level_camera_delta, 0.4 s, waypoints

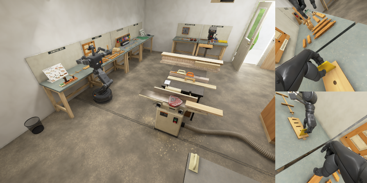R -1106 1223 3269, 1 100 0, -100 1 -5, 40, tips 15 9 124, 15 84 125, 6 44 74, -10 40 66, -22 39 59. L -1293 1351 3115, 0 100 0, -45 0 -89, 16, tips 15 -31 124, 23 -62 125, 6 -62 125, -10 -40 66, -22 -39 60. Base. Camera 2289, -1 59 80, 100 1 0

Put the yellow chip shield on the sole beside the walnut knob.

R500500500500500500499t500500500i500500500m500500499r500500500l501500500 L500500500500500500489t500494500i500507500m500507500r500500501l500500500 B500500500
